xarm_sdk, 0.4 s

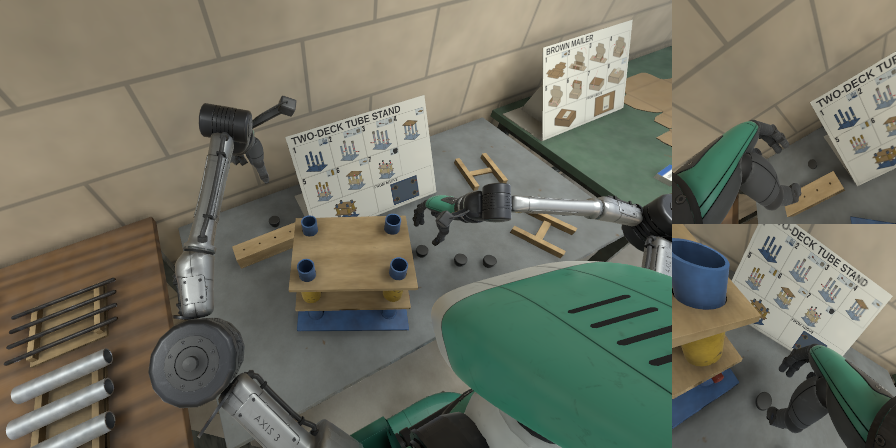R 505 -159 108, 0 14 -99, 100 0 0, 54, tips 15 12 124, 24 81 125, 7 81 125, -10 40 66, -22 39 60. L 714 177 297, 0 -13 -99, -100 -1 0, 54, tips 15 -12 124, 24 -81 125, 6 -81 125, -10 -40 66, -21 -39 59. Base. Camera 157 236 770, 57 -23 -79, -43 -90 -4
right.set_servo_cartesian([505.4, -158.8, 108.4, 180.0, -8.0, 89.8])
right.set_gripper_position(474)
right.move_thumb(15.1, 12.4, 124.2)
right.move_index(23.7, 81.0, 125.3)
right.move_middle(6.7, 81.0, 125.1)
right.move_ring(-10.1, 40.4, 66.1)
right.move_little(-21.6, 38.8, 59.6)
left.set_servo_cartesian([714.1, 176.8, 297.0, -179.8, -7.7, -89.7])
left.set_gripper_position(481)
left.move_thumb(14.7, -11.9, 123.6)
left.move_index(23.8, -81.2, 124.9)
left.move_middle(6.1, -81.3, 125.1)
left.move_ring(-10.0, -39.9, 65.9)
left.move_little(-21.1, -38.9, 59.3)
base.move(0.0, 0.0, 0.0)

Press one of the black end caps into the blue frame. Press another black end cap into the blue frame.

right.set_servo_cartesian([504.6, -160.4, 72.6, 180.1, -8.0, 90.3])
right.set_gripper_position(471)
right.move_thumb(15.2, 12.7, 124.1)
right.move_index(23.7, 80.8, 125.2)
right.move_ring(-10.1, 40.5, 66.2)
right.move_little(-21.4, 38.7, 59.5)
left.set_servo_cartesian([740.5, 177.0, 220.7, -179.9, -7.7, -89.6])
left.move_thumb(14.7, -11.9, 123.7)
left.move_index(23.7, -81.4, 124.9)
left.move_middle(6.3, -81.6, 125.1)
left.move_ring(-10.0, -39.8, 65.8)
left.move_little(-21.2, -39.3, 58.9)
base.move(0.2, 0.1, 0.0)
